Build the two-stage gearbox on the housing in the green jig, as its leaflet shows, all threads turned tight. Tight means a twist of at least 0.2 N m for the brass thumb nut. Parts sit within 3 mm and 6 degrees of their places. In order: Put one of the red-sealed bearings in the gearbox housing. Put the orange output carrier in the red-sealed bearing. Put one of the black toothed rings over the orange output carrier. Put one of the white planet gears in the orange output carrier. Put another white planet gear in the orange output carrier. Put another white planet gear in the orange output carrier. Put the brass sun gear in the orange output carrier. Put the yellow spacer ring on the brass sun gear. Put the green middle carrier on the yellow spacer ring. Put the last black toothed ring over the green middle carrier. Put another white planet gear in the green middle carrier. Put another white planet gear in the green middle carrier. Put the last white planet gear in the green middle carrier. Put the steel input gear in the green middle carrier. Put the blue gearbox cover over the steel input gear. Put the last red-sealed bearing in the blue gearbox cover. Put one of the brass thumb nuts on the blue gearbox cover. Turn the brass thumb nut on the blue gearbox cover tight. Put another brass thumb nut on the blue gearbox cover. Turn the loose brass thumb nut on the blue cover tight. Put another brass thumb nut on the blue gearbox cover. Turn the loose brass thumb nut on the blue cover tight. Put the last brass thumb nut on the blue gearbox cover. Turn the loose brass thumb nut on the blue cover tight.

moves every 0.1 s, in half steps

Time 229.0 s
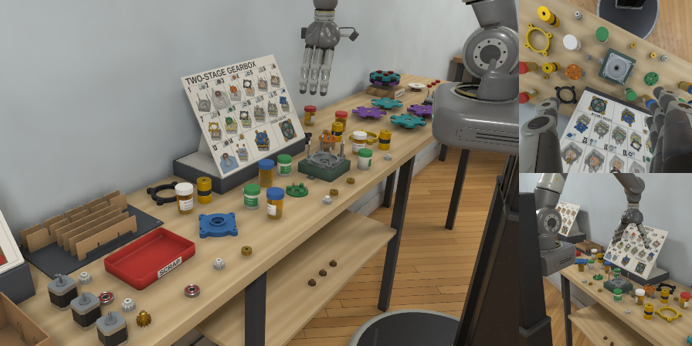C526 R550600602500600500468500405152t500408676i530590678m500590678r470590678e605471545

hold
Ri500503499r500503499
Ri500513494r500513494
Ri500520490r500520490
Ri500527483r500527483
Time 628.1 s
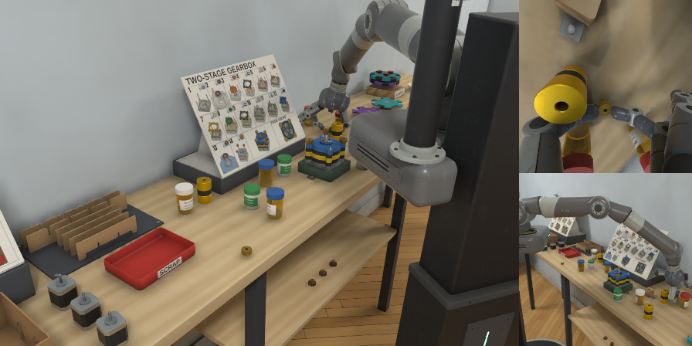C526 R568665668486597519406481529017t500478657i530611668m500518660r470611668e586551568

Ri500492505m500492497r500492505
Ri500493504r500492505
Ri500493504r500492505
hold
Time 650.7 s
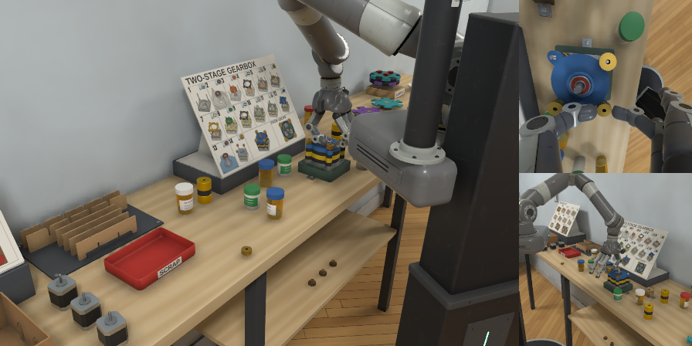C526 R558642574508599494583490446023t500474658i530598675m500520660r470598675e518516506

R500498500500402498500t500499500i500506497m500502500r500506497
R500498500500402500500t500501500i500515491r500515491
R500498502500404500500i500519487r500515491
R502500502500404500500t500502500i500517488r500512491
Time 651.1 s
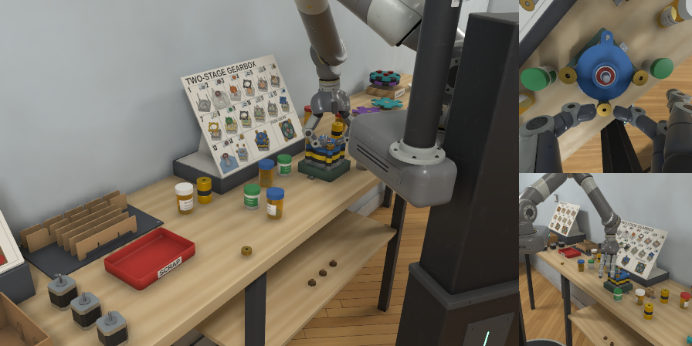C526 R559642574511599502598489518025t500474658i530611668m500522660r470611668e526505507

R500500500500404500500i500512490r500510492
R500498500500404500500i500507494r500509492
R500498500500406500500r500508494e560456526
R500500500500422500500
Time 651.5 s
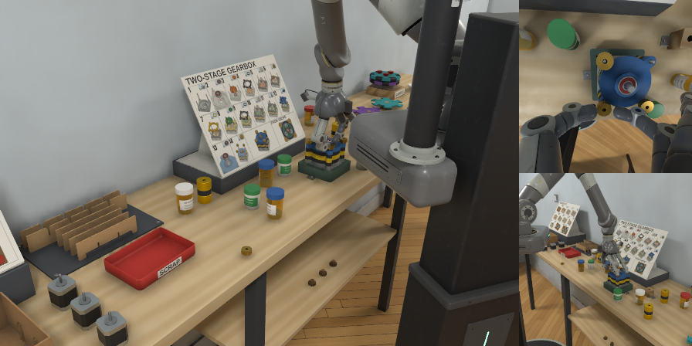C526 R558642575507599508566489574024t500475658i530622659m500522660r470621660e538494512

R500500500500444500500
R500500500500470500500
hold
R500500500
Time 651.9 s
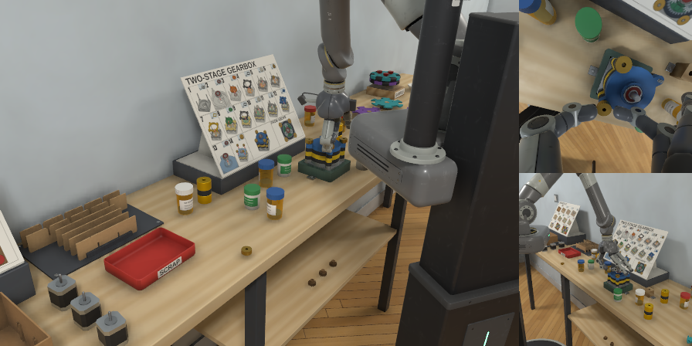C526 R558642575504599510535489593024t500475658i530623658m500522660r470624658e544491515

hold
Rt500504500i500502499m500495500r500501499
Rt500505500
Rt500499500m500495500
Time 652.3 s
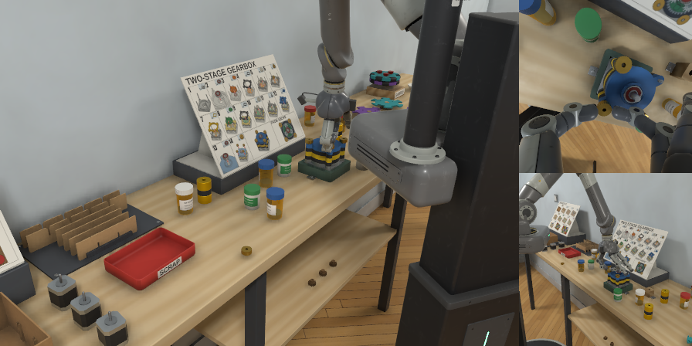C526 R558642575504599510536489593019t500477658i530625657m500519660r470625657e544491515

Rt500499500m500495500
Rt500501499i500499501m500497498r500499501
Rt500504498i500496503m500496497r500495504
Ri500494505r500493506
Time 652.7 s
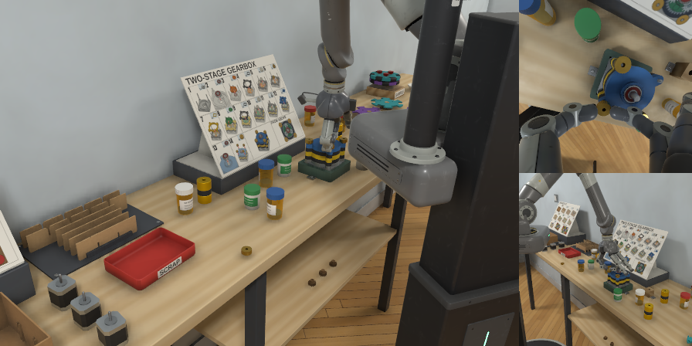C526 R558642575504599510536489593018t500476658i530623658m500517660r470623658e544491515

R500500500500506500500t500505498i500493506m500496498r500493506
R500500500500514502500i500492506r500492506
R502500500500534500500i500492506
R502500500500558500500i500494505m500494498r500494504
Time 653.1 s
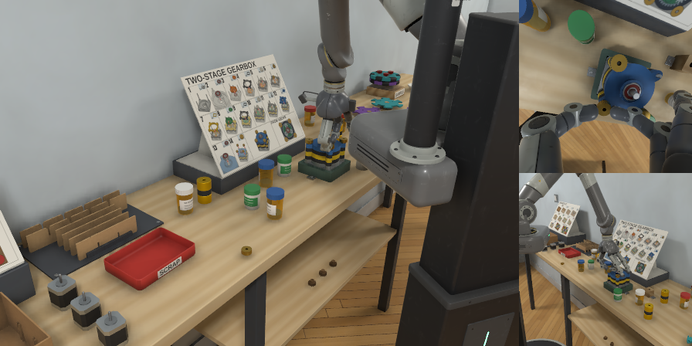C526 R558642575505599509549490587017t500477658i530614665m500517660r470614666e541492513

R500502500500582500500t500505498i500492505r500492505
R500502500500600500500i500494504m500493497r500492505
R500502500500606500500t500506498r500492505e427562471
R500502500500608500500i500494503m500492497r500492505
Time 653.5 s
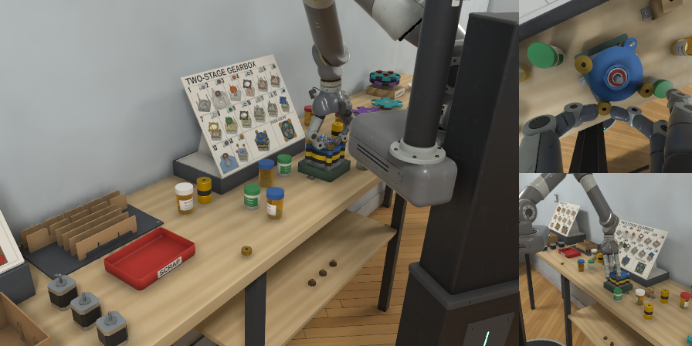C526 R558642574510599503594490533017t500477658i530607670m500517660r470605671e528502507

R500502500500610500500r500493504
R500502502500610500500i500494503
R500502500500608500500i500494503m500492496r500497501
R500502500500604500500
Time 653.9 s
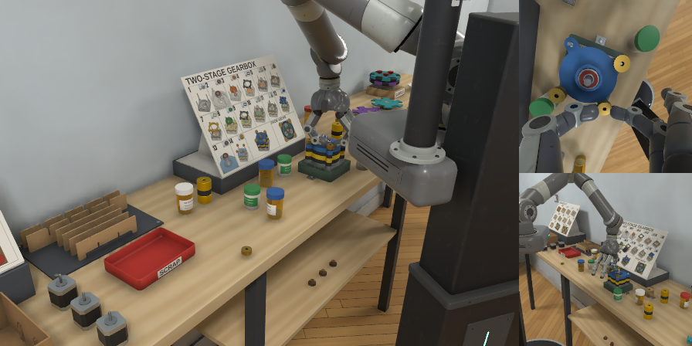C526 R558642574509599495587490452016t500478658i530600674m500517660r470598675e518514505

R502502500500588500500i500495502r500497501
R502502500500566500500
R502502500500536500500
hold
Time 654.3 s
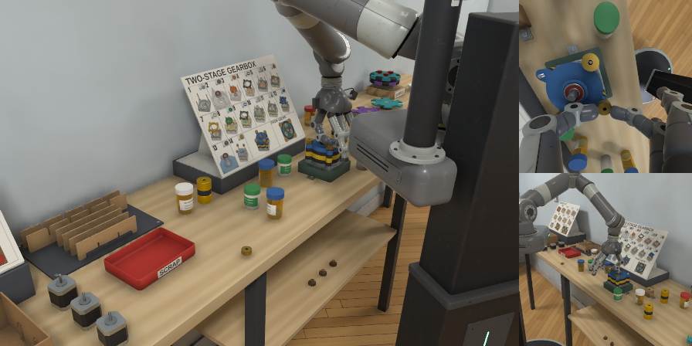C526 R558642574505599491552490415016t500478658i530595676m500517660r470596676e515521506

hold
R502502500500496500500t500504498m500494497
R502502500500494500500t500501499m500498499
R502502500500486500500t500499500m500501500
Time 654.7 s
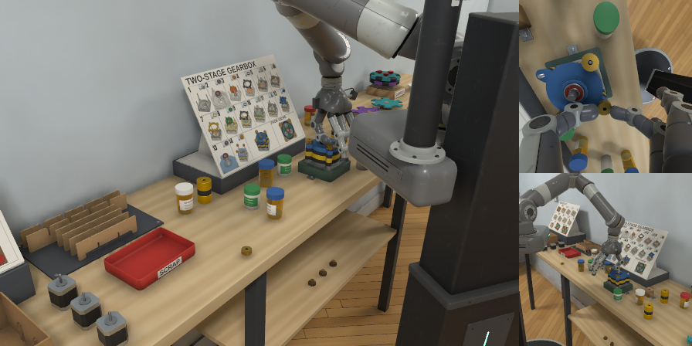C526 R558642574506599492554490416016t500477658i530595676m500517660r470596676e515520506

R502502500500472500500t500498500m500502500
R502502500500442500500t500496500m500504500
R500502500500414500500m500504500e516468497
R500500500500404500500t500497500
